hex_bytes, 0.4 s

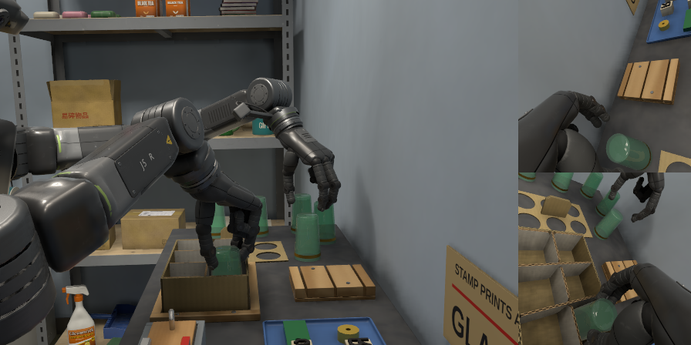R -53 246 746, 1 100 1, 68 -1 73, 35, tips 15 21 124, 24 71 125, 6 70 125, -10 43 56, -22 42 51. L 87 214 968, 0 100 0, -73 0 68, 62, tips 15 -8 124, 24 -85 125, 7 -85 125, -10 -40 66, -21 -39 60. Base. Camera 328, 0 16 99, 100 2 0

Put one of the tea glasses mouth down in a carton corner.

8018037F2800800800A0F7E671B83481088781B80387F8218008008008008008007F580996480980B80E79E8007A880080084B801800852800800800800800800800800800800
